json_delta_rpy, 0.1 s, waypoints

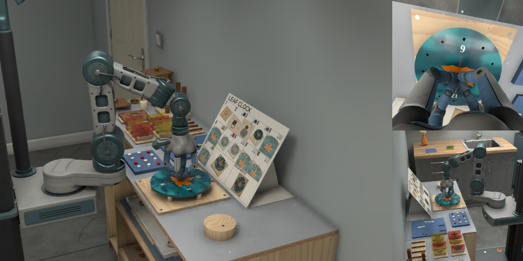R 442 -148 56, 0 0 -100, 57 82 0, 6, tips 0 -13 155, 13 0 154, 0 12 155, -12 0 155. Base. Camera -140 -1639 871, 37 85 -38, 92 -39 0

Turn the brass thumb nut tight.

{"arm": {"position": {"x": -0.4, "y": 1.0, "z": -2.1}, "rotation": {"roll": 0.3, "pitch": 0.0, "yaw": -27.0}, "grip": 0.00, "thumb": {"thumb_x": 0.0, "thumb_y": 4.4, "thumb_z": -1.9}, "index": {"index_x": -6.5, "index_y": 0.0, "index_z": -3.5}, "middle": {"middle_x": 0.0, "middle_y": -8.5, "middle_z": -4.5}, "ring": {"ring_x": 8.0, "ring_y": 0.0, "ring_z": -4.5}}, "base": {"forward": 0.1, "left": 0.0, "turn_left": 0.0}}
